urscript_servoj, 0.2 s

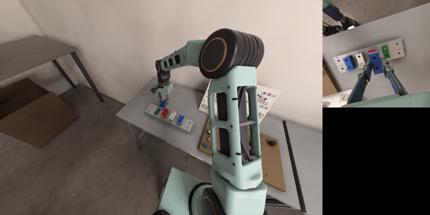R joints -27 41 19 86 -16 56 57, 460 356 134, 0 -1 -100, 10 99 -1, 31. Torso joints 436. Base. Head 24 50. Camera -9 165 694, 59 26 -77, 40 -92 0
servoj([-0.4683, 0.7194, 0.3350, 1.5040, -0.2711, 0.9715, 0.9866])
rq_move(198)
set_torso([0.436])
set_base([0.000, 0.000, 0.0000])
set_head([0.4129, 0.8742])

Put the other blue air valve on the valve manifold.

servoj([-0.5340, 0.7904, 0.3293, 1.3754, -0.2779, 1.0188, 1.0136])
rq_move(216)
set_head([0.4139, 0.8742])
